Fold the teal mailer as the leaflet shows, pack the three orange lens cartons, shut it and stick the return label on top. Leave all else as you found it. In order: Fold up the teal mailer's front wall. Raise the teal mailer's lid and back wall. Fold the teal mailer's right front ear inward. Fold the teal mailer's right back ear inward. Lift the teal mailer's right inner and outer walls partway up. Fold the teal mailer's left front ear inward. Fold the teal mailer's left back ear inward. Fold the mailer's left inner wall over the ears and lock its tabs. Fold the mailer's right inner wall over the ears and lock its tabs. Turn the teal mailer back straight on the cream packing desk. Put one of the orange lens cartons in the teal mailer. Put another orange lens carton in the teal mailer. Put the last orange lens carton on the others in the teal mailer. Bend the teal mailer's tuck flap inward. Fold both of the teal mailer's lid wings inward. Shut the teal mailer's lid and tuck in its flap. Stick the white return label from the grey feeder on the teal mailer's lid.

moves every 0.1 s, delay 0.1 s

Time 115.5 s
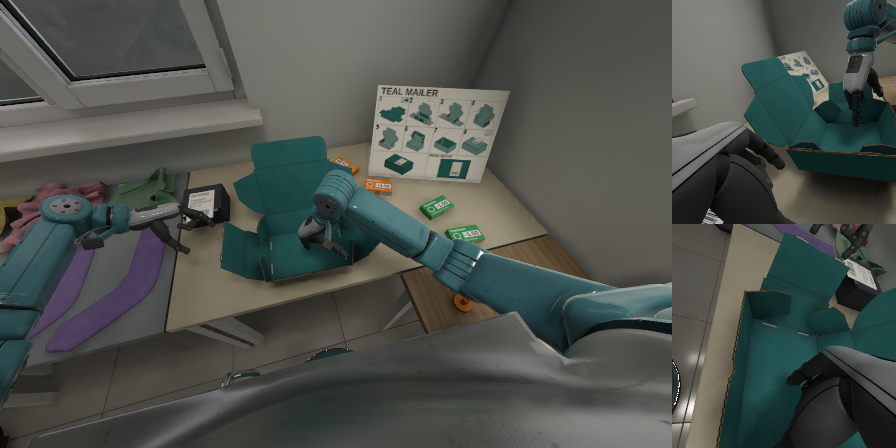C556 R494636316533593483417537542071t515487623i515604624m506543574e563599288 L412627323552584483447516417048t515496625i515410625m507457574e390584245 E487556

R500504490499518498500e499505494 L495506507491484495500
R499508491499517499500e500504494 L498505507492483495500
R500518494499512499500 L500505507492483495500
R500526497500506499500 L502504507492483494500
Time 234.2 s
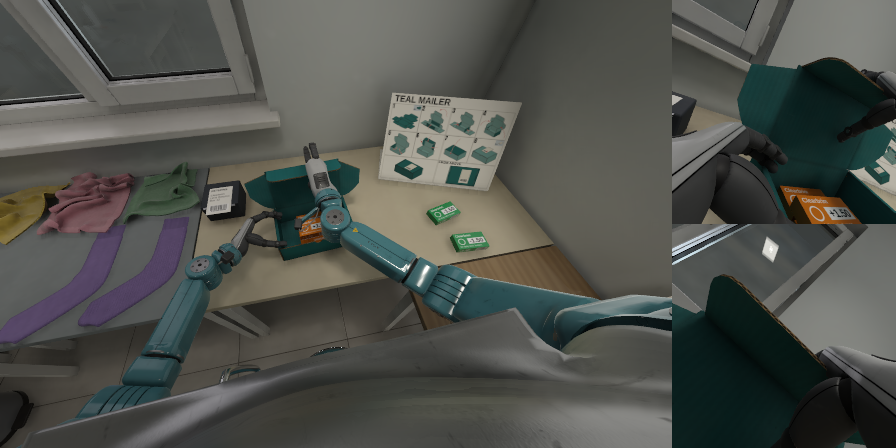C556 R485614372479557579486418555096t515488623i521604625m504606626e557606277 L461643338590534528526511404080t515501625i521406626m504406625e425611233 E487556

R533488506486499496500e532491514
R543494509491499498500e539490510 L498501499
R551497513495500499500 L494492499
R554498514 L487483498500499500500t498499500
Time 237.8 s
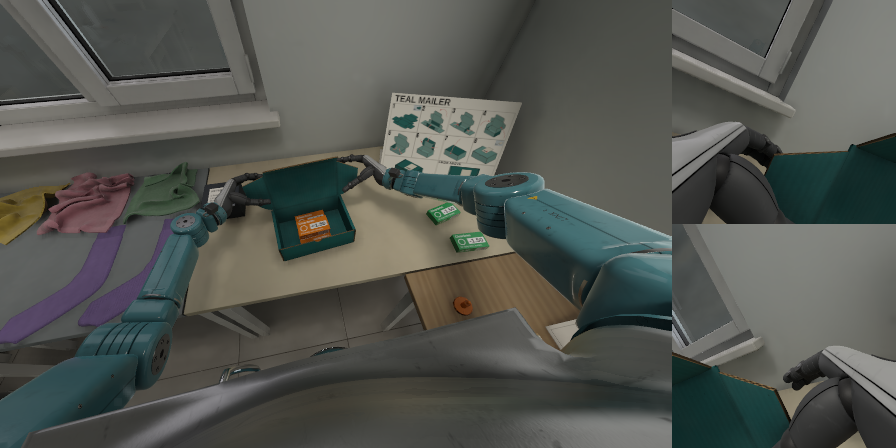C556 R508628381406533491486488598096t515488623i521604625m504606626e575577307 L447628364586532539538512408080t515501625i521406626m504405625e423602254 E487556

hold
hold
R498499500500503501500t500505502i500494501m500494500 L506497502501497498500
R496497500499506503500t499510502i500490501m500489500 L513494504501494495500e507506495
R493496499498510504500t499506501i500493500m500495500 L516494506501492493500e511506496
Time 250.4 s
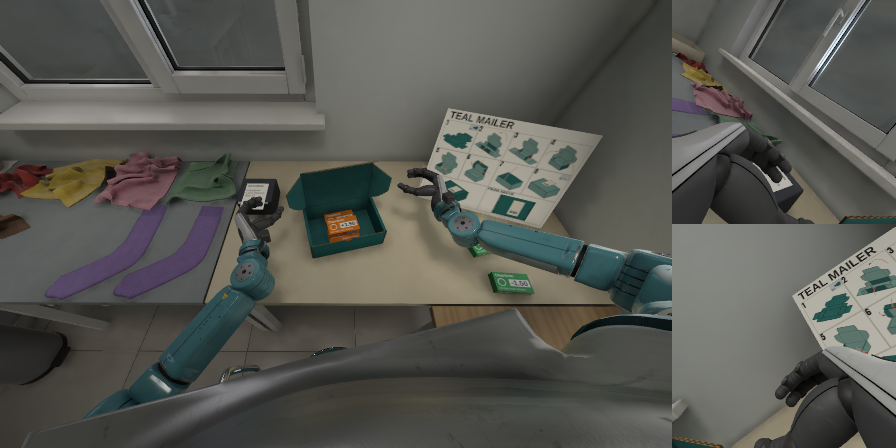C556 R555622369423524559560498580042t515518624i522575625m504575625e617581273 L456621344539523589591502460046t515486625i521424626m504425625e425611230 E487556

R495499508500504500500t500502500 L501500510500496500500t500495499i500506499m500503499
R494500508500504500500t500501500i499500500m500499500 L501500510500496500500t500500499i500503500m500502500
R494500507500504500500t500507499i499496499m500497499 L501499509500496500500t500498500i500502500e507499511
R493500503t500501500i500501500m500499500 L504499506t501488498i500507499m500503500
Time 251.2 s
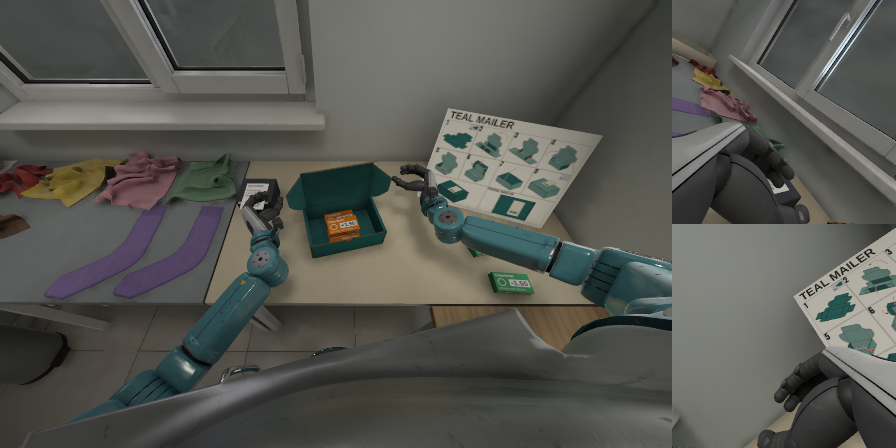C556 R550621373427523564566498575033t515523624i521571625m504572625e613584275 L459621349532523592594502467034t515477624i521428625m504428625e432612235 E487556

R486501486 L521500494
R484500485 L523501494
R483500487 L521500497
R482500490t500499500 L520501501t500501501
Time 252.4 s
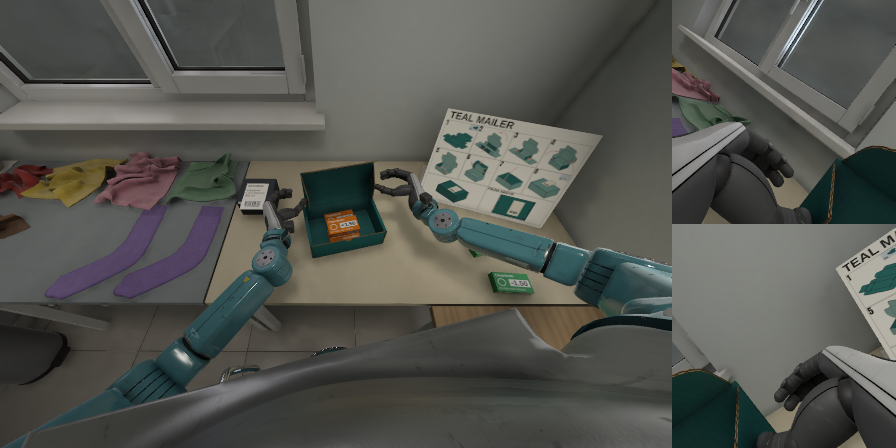C556 R536621367410523538539497592035t515522624i521572625m504572625e611585276 L474622351559524577579502439036t515479624i521428625m504427625e426609239 E487556

R496503506500485499500t500497500 L501501506500515501500e484494507
R496503505500485499500 L501502507500516501500e482490511
R496501505500484499500 L502502507500517500500t500502500e479486516
R495501505499483500500 L502501507500517500500
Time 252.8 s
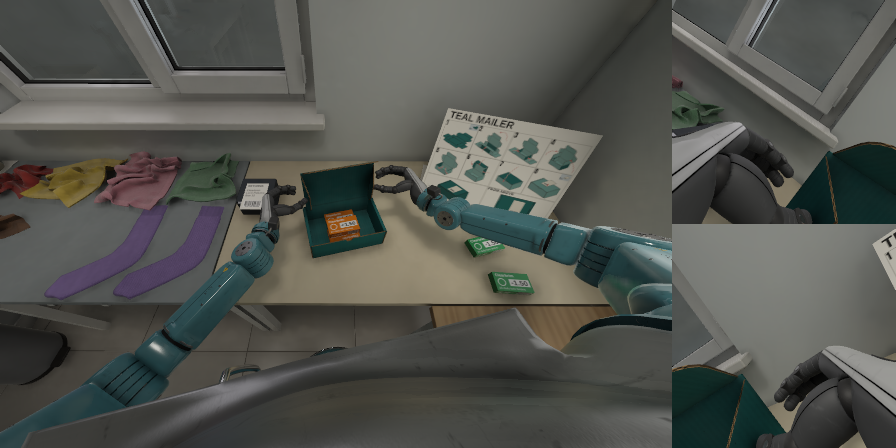C556 R534623368405524518517496598037t515520624i521572625m504572625e610576287 L475622353575525561562503422037t515480625i521428625m504427625e419606243 E487556

R494502505499482500500t500499501 L502502508500517501500
R491502503499485499500t500500501 L504501507500514501500
R488501500499490499500 L509500507500509500500
R485500498500494500500t500501500 L513500506499506500500t500500499
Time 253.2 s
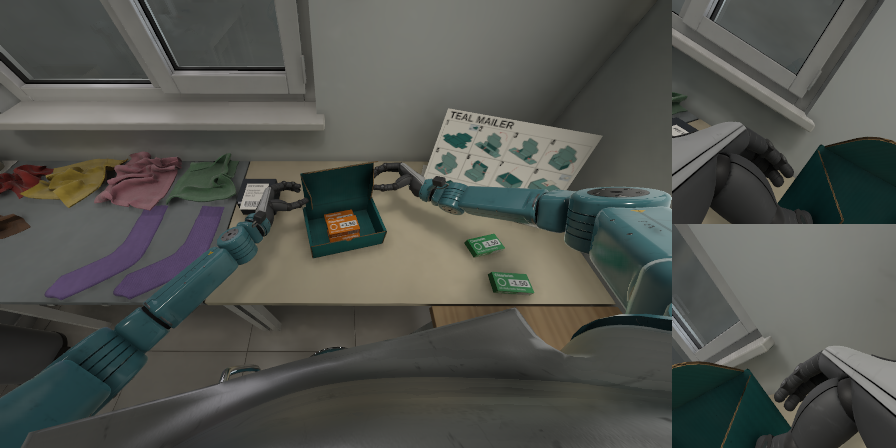C556 R531623369403525495494497600038t515519625i521572625m504572625e603571297 L477623355587525543544503410038t515480625i521428625m504427625e414600251 E487556

R484500497500496500500t501501500 L516500505500505501500
R488500498500497500500 L512500504500503501500t500499500
R493500499t501501500 Li500501500
Lt501495500i500504500m500502500
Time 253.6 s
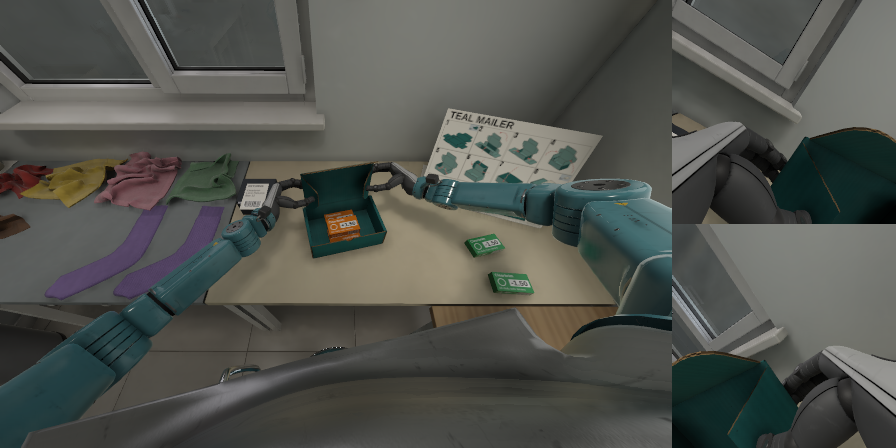C556 R526623368404525490489497599036t514521625i521572625m504572625e601571298 L482623357589526538539503408038t515480624i521427625m504427625e416598254 E487556

Lt501491499i500506499m500503500
Rt501500500 Lt501492499
Lt501495499m500503499
Rt502500500
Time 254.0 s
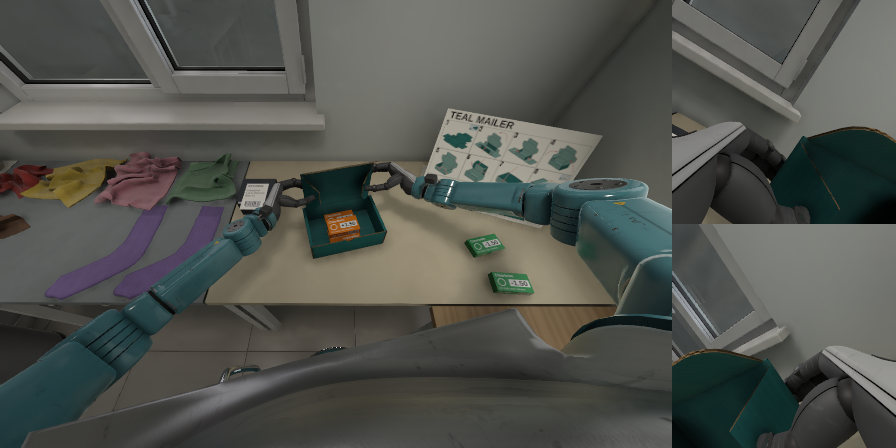C556 R526623368404525489488497599036t515521624i521572625m504572625e601571299 L482623357589526538539503408031t515475624i521430625m504429625e416598254 E487556

Lt500499500i500502500m500502500
Rt501500500i500496500m500496500 L501500501t500497500i500503500
R499500502i500490500m500491500 L501500502t501492499i500506499m500503500
R498500503i500488500m500488500 L501500503t501486497i500510498m500505499
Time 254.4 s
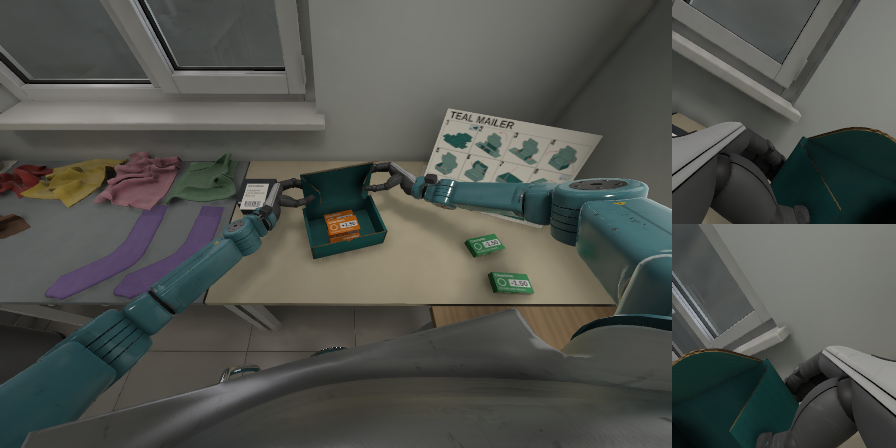C556 R526623368404525490488497599034t515521624i521570626m504571625e600571299 L482623357589526538539503408030t515475624i521431625m504430625e416598255 E487556

Rt500503500i500499500m500501500 L501500503
R497500501499500500500t501511498i500500498m500503499 L501500503499500499500t501488497i500509498m500505499
R497500502t501513498i500500498 L501500503i499509498m500505499
R497500503i500497499m500498499 L501500503t501495499i500507499
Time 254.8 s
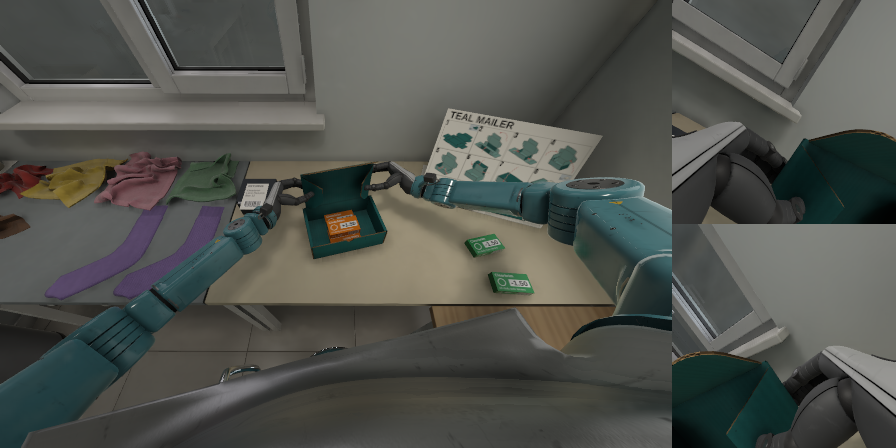C556 R525623369404525490489498599029t515524624i521567625m504568625e599571300 L483623358589525538539502408015t515466622i521437624m504435624e416598256 E487556

R498500503i500495499 L501499503t500497499i500505499m500502500
R498500503i500494499m500497500 L501499503t500495499
R498500503t500506499i500494499m500497500 L501500504m500501500
R498500502499500500500t500507499 L501500504
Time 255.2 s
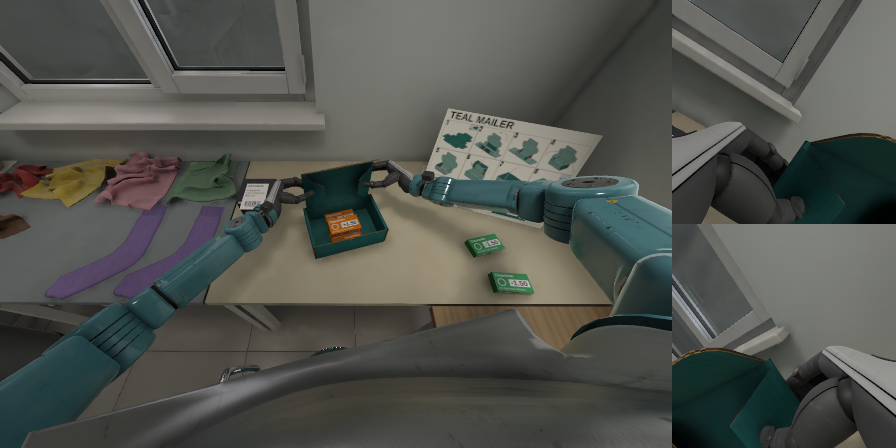C556 R524623370404525489489498599022t515528623i521564624m504566625e598571300 L483623359589525538539502408013t515466623i521439624m504438624e417597257 E487556

R498499502t501509498i500494499m500498499 L500500503499500500500i500505499m500502500
R498499502t501510498i500493499m500497499 L500499502t500494499
Rt501510497i500493498m500497499
R499500501t501509498i500492498m500497500 L500500501t501493498m500502499
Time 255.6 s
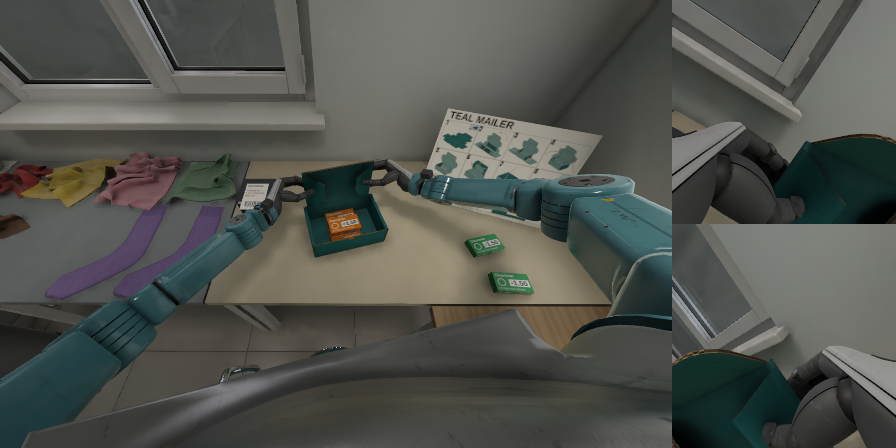C556 R524623371404525489489499599013t515533623i521560624m504563624e597571301 L483623361589526537538501408012t515466623i521440624m504439624e417596258 E487556

Rt501509498i499492498m500497500 Lt501492498i499505499m500502499
Rm500497500
Rt500507498i499493498m500497499 Lm500502500
Rt500507498i500493498m500497500 Lt500493498m500503500
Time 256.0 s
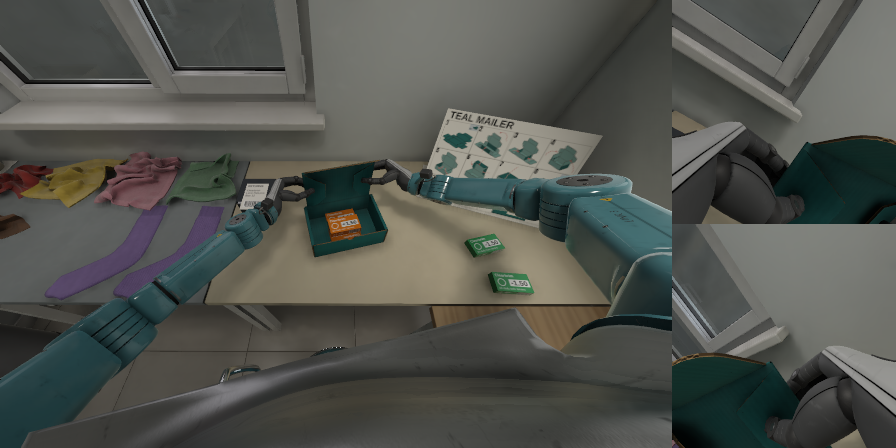C556 R524623372404525489489499599005t516538622i520557624m504559624e597571301 L483623361589526537538501408010t515465623i521441624m504439624e417596258 E487556

R500500499 Li500505499
Rt501508498i500493498m500497500 L500500499
R500500499t501509497i500493498m500497499 Lt501493498
Rt501510497i500492498m500497499 Lt501492498m500503499
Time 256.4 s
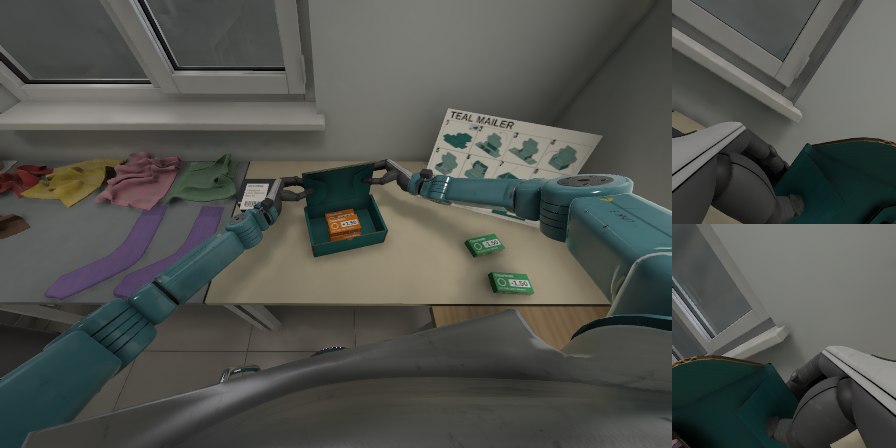C556 R524623371404525489489499599004t515538623i521556624m504557624e597571301 L483623361589526538539501408008t515464623i521442625m504441625e417596258 E487556

Rm500497499 Li500505499
Rm500496499
Rt501511497i499492497 Lm500503499
Li500505498
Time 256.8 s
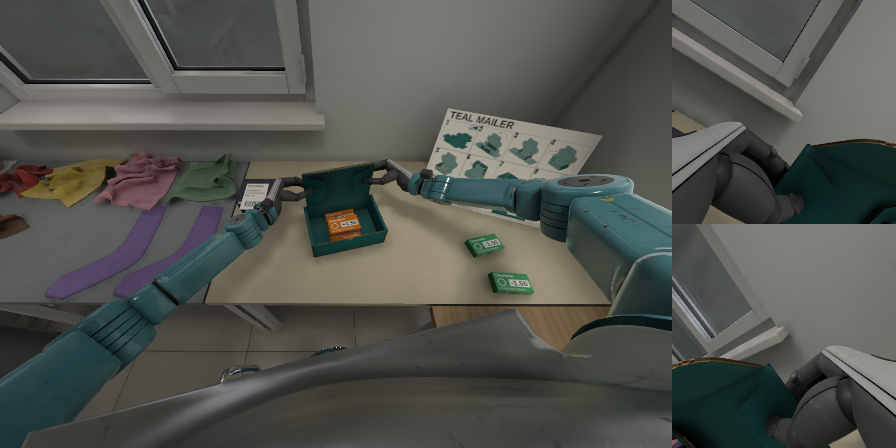C556 R524623371404525489489499599003t516537623i521555625m504557624e597571301 L483623361589526538539501408006t515463623i521443625m504441624e417596258 E487556

Lt500492498
hold
Rt500508497i500494498 Lt500494498i500503499
R501500499t500504499i500498499m500499499 L500499499t500498499i500501500m500501500
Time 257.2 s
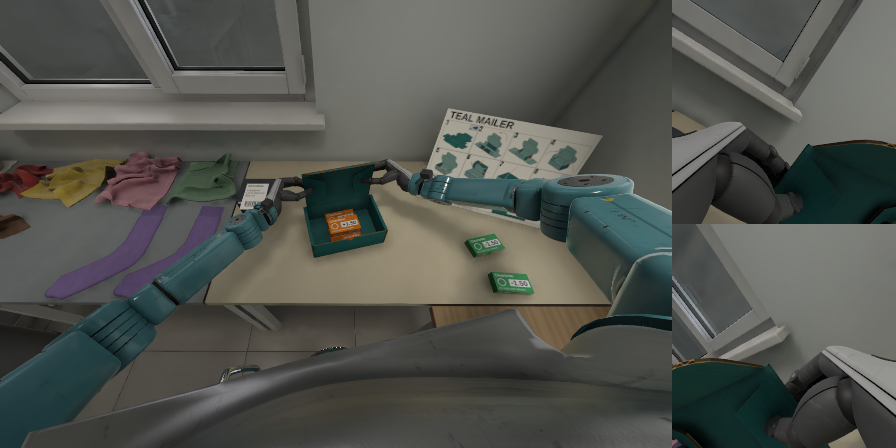C556 R524623371404525489488499599003t515537624i521555624m504556625e597571301 L483623361589526538539501408004t515462623i521444624m504442624e417596258 E487556

R502500498t500499500i500501500m500501500 L500499497t500501500i500499500m500499500
R502500497t500499500 L500500497t500502500i500499500
R502500497t500498500i500501500m500502500 L499500497t500501500i500499500m500498500
R503500497t500498500i500502500m500502500 L499500497t500501500i500498500m500498500
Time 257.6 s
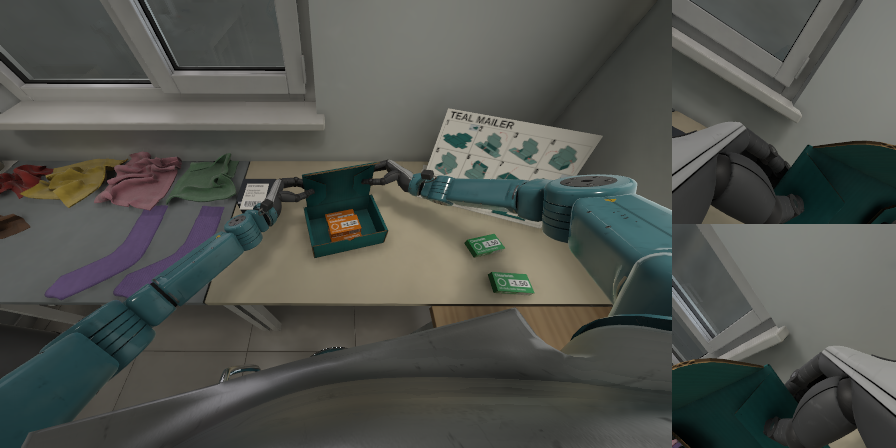C556 R524623370404525489489498599007t515535624i521557625m504558625e599571300 L483623360589526537539501408010t514466624i521442625m504440625e416597257 E487556

R503500498t500496500i500504500m500504500 L499500496t501503500i500496500m500496500
R503500498t500489500i500511500m500511500 L499500496t501511500i500488500m500489500
R502500497t500482499i500519499m500517499 L499500496t501520500i499481499m501487499
R502500497t501476499i500520500m500516500 L499500497t501527499i499478499m501482500
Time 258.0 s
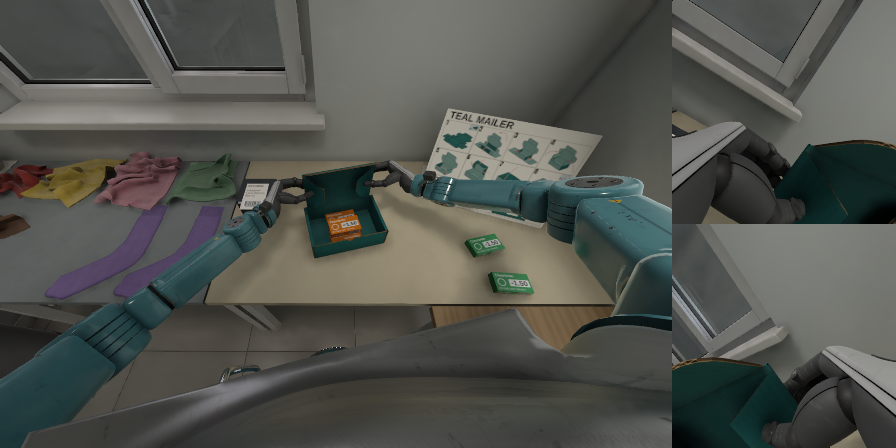C556 R526623369404525489489499599024t515527624i521566625m504567625e600571299 L482623358589526538539501408026t515473624i521432625m504432625e415597256 E487556

R502500498t501472498i500518500m500517500 L499500497t501529498i500482500m500482500
R508500500t501471497i500515500m500516500 L493500496t501530496i500485500m500482500
R515500503t502474496i500514500m500516500 L485501495t502519498i500491501
R520500505t500495500 L481500495t500500501m500494500
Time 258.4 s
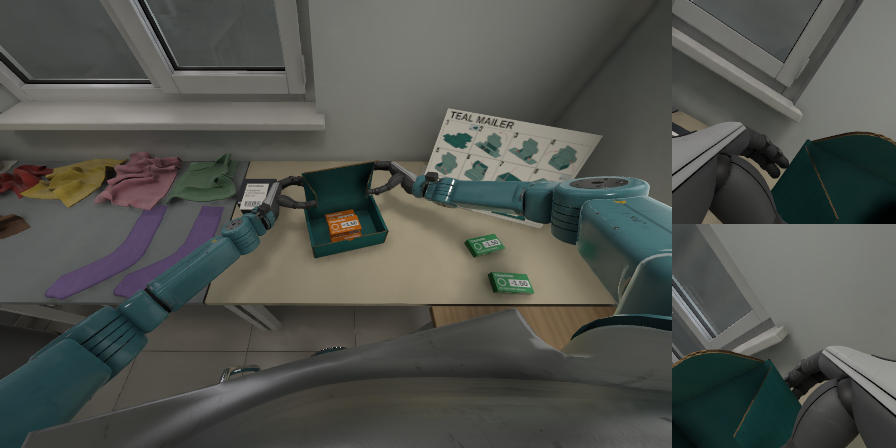C556 R528623369404525489489499599081t516493622i521589625m504589625e601570299 L480623356589526538539501408085t516508622i521409625m504409625e412597254 E487556

R520500506t499507503 L481500495t499491503
R523500505500500499500t498511503 L479500494t498490502
R526500504500501498500 L477500492
R528499503499506495500 L481502489498501505500
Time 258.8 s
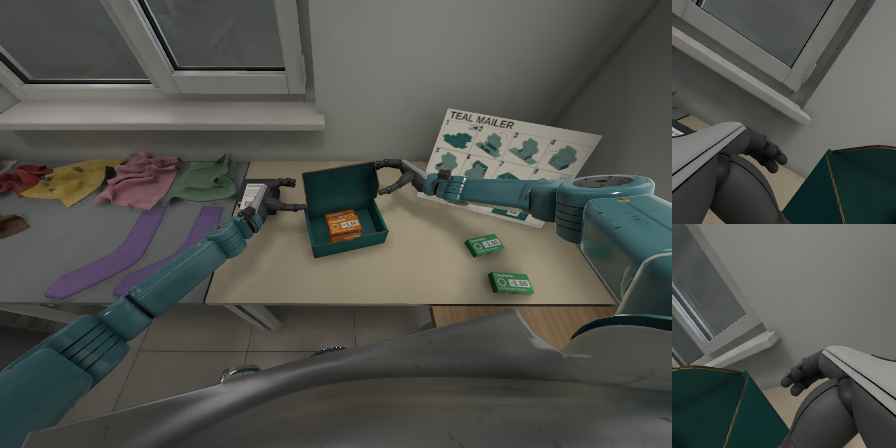C556 R537623371404526489489499599085t515496624i521596625m504596625e603569298 L472623354589526538539501408081t515502624i521406626m504406625e406596250 E487556

R526498502498511492500 L487506486496501510500t500499500
R522498502498515490500 L496508486494502514500
R519499501499516489500 L504510487492502515500
R516499501499515488500 L507509489492502516500
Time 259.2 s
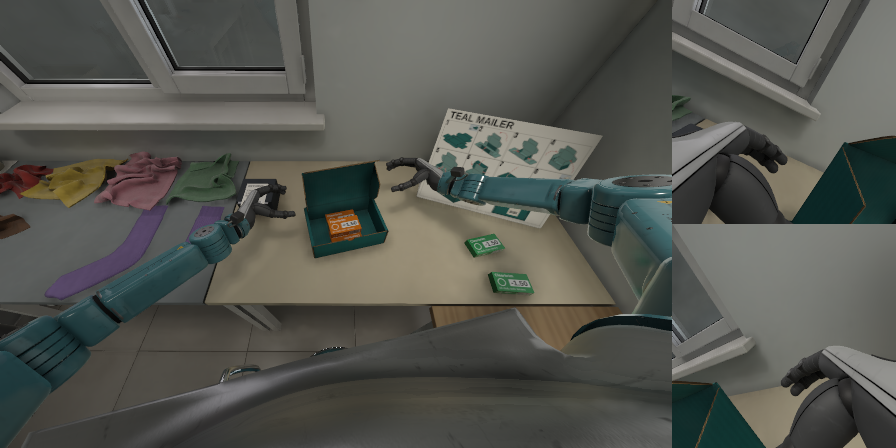C556 R547623373406535502503501600084t515497624i521596625m504596625e611565294 L467625349586538535537501407080t515501624i521406626m504406625e398589251 E487556

R515498501498514489500 L508510489493502515500
R511498501498512490500 L507509490493502514500
R508498500498509490500 L507508491494502513500
R508497500498507489500e502527477 L506507493495502512500
